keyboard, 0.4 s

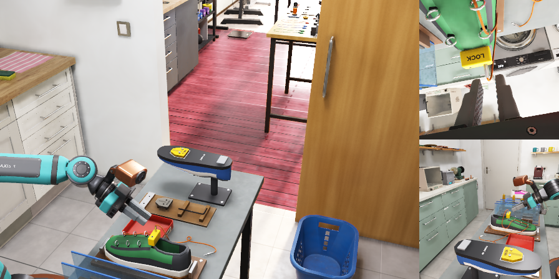R -190 835 1001, 80 54 -28, 32 2 95, 18. Camera 1851, 0 50 87, 100 0 0

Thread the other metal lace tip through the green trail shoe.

> d85 r6 w20 k9 q18 j18 z3
